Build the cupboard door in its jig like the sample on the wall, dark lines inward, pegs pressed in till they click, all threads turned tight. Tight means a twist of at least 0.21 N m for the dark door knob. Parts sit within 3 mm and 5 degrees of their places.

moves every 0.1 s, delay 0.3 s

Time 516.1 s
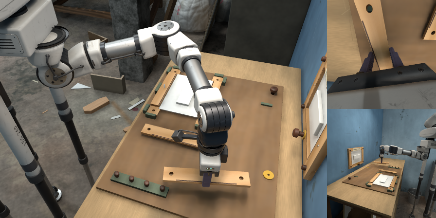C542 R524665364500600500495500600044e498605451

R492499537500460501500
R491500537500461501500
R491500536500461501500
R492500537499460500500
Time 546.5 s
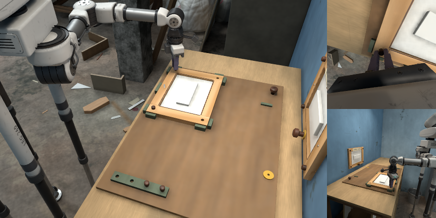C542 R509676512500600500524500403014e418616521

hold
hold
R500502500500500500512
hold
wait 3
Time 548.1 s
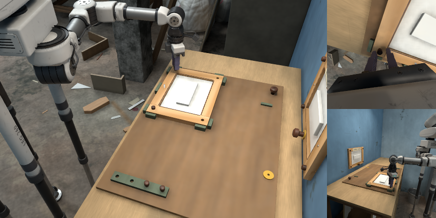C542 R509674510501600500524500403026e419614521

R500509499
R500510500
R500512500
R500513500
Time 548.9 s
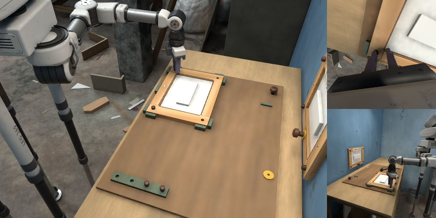C542 R510676508501600501524501403026e420615521

hold
R499502499
R499494498
R498480490
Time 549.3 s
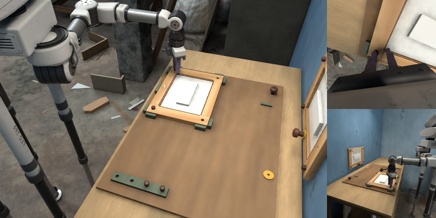C542 R510676508500600502524502403026e420615521

R496469478499499500503
R493477461500498500500e502490499
R491490447500497500500
R490498439
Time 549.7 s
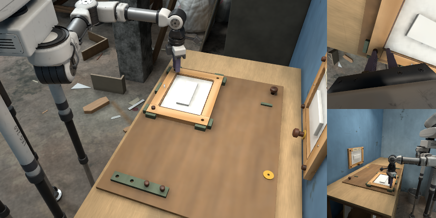C542 R509669504500600501525501403026e420611520

R489499438499498500500
R489500438499497500500
R489500438499497500500
R489500438500498500500
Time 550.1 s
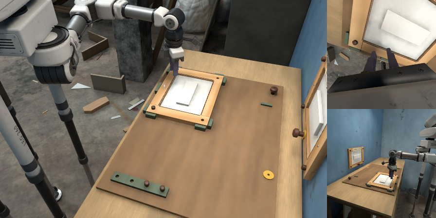C542 R505667483500600501528501404029e423609520

R489500438500498500500
R489501438499497500500e540498488
R489501438499497500500e544499485
R488500438499498500500
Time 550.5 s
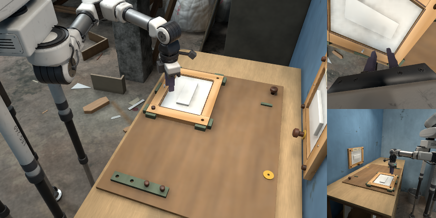C542 R500667457500600501531501405029e435606517

R488499438499498500500
R488500438499497501500
R489500438500497501500
R489500438500498500500
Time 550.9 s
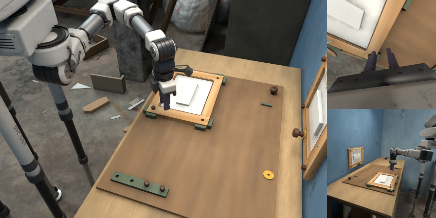C542 R495667431501600501535501406029e454604509

R489500438499498500500
R488500438499497500500e547498447
R489500438500497500500
R489500438500498500500
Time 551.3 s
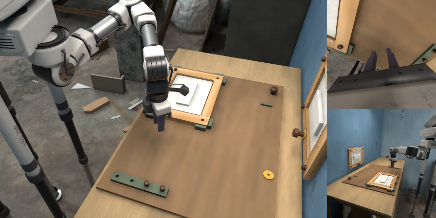C542 R491667405501600501538501407029e477601491

R489501440499498500500
R490505449499498500500
R492510460499498500500
R496513476
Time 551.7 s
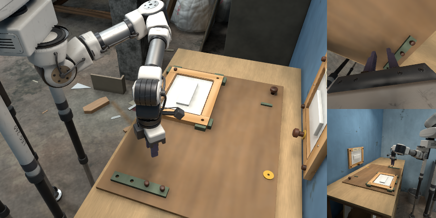C542 R485667375501600501542501409029e493599465

R498512489
R500507497
hold
hold
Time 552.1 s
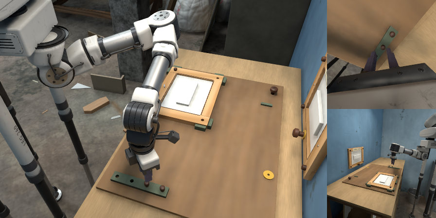C542 R483671364501600501543500410029e497601452

hold
hold
R500508500
R500515500
R501517500
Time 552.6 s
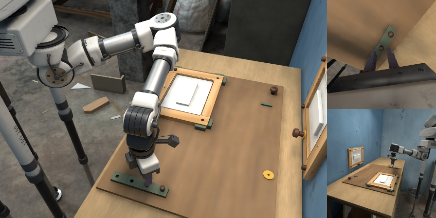C542 R483672363501600500543500410029e497601452

R501513500500500501471
R500508500
R500504500
hold
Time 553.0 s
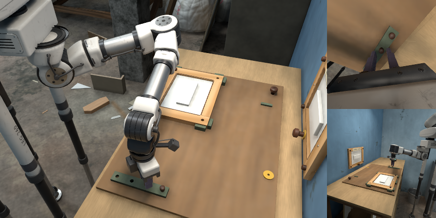C542 R483678364501600500543500410029e498604452

hold
hold
hold
hold
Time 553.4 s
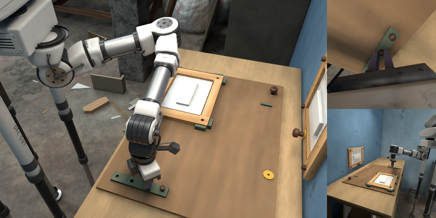C542 R483679363500600500543500410014e498605452

R500492501
R501482501
R504470506
R510463513500499500500e491484518
R521470529500497500500e486490534
R531484543500496500500e481497546
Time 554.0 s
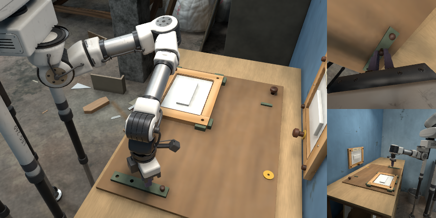C542 R483672364500600500543500410014e497601453

R537495552500495500500e477502551
R538499553501495500500e476505548
R538500554501495500500
R538501554500496500500
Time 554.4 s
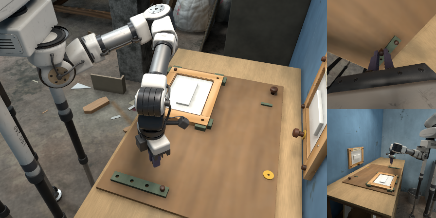C542 R495664380500600500548500412014e490599471

R539501554500496500500
R539500554501495500500
R539500553501495499500
R537501552500495499500
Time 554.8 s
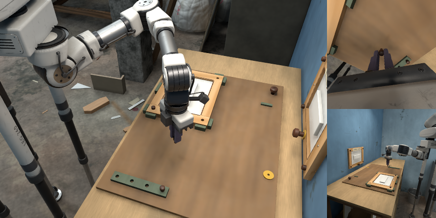C542 R509664400500600500553500415014e479601488

R533505547500496500500
R527508538501497500500e492511510
R517511522e497510505
R508512510500499499500
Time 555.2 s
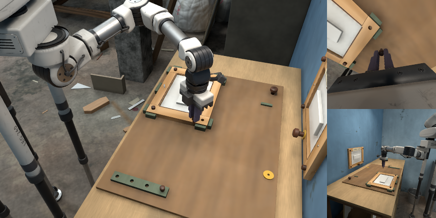C542 R525664422500600500559500419014e471603496

R502508503
hold
hold
hold
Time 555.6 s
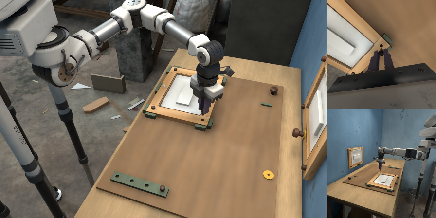C542 R532668431500600500561500421014e470607498

hold
R499506499
R499512499
R500515499
R500514499
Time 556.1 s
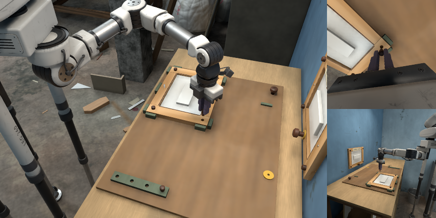C542 R531669431500600500561500421014e470607498

R500512499500500501500
R500509500
R500506500
R500504500
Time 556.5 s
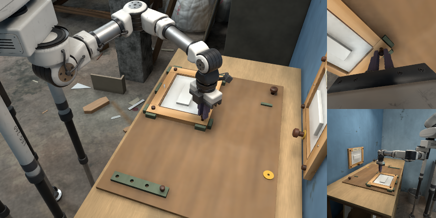C542 R531676430499600500561501420014e471610498

R500503500
hold
hold
R500500500
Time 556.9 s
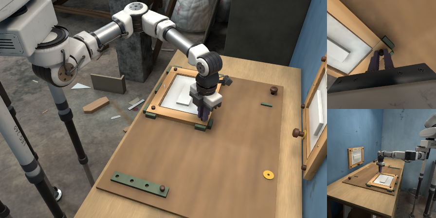C542 R531677430499600500561501420014e471610498

hold
hold
hold
R500500500500500500512
R500501500
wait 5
R500496500
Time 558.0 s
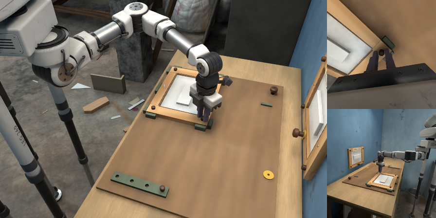C542 R531677430499600500561501420026e471611498

R501492499500500499500
R503491496
R505493493
R506497492
R505500494
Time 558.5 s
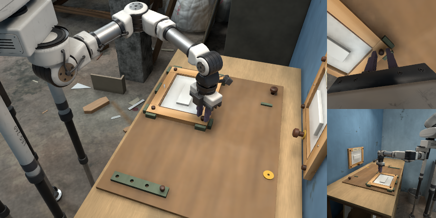C542 R532675430500600500561500420026e472609497

R503504496
R501507498
R500509500
R500510500
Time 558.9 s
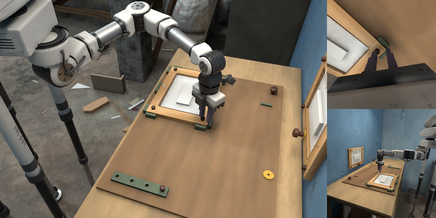C542 R534674427500600500561500420026e474609495

R500512500
R500512500
hold
hold
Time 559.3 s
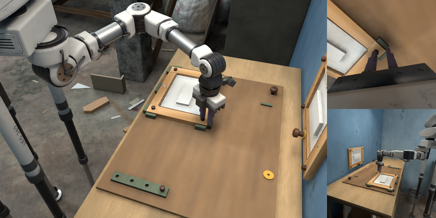C542 R534676427500600501561500420026e474610495

R499503499
R498495498
R495481491
R490470482500499500503
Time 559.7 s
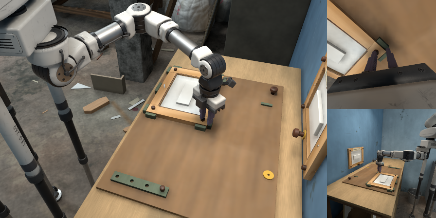C542 R534676427500600501561501420026e475610495

R481476467500497500500
R474489454500496500500
R470498448500495500500
R469500446500495500500
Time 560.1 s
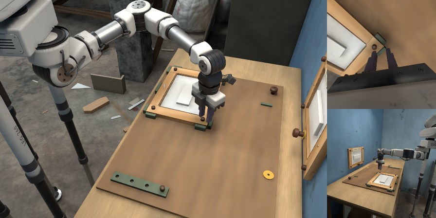C542 R531668422500600501562501421026e476605492

R469500446500495500500e522497471
R469500446499496500500e523499466
R469500446499496500500e523499462
R469500446500495501500
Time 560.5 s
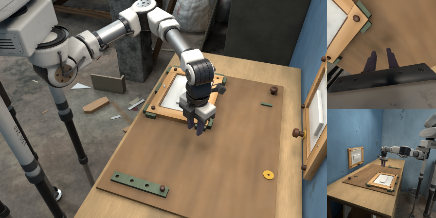C542 R518667400500600501567501426029e484602481

R469500447500495501500
R471501449500496500500
R475505456499496500500
R480510466499497500500
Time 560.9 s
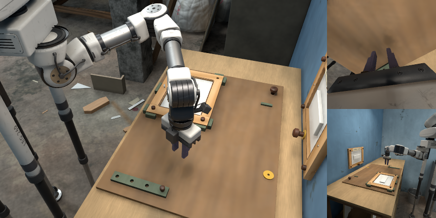C542 R505667377500600501572501430029e494601464

R488513480
R494512491
R499507497
hold
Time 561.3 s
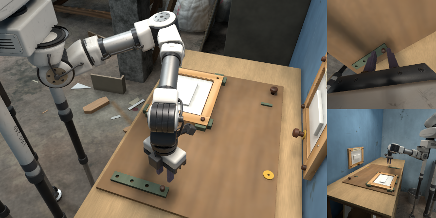C542 R495670360501600501575500434029e498601450

hold
hold
hold
R500508500
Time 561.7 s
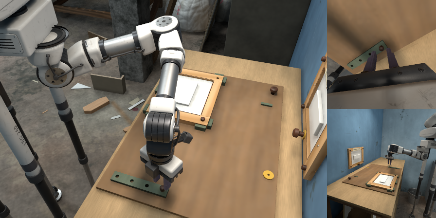C542 R494672359501600501575500434029e498602449

R500515500
R500516500
R500513500500500500471
R500508500
R500504500
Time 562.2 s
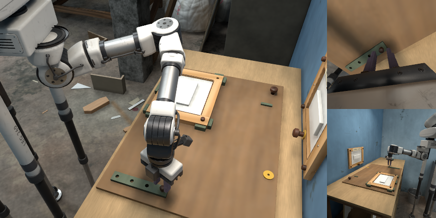C542 R494677359501600501575500434029e499605449

hold
hold
hold
hold
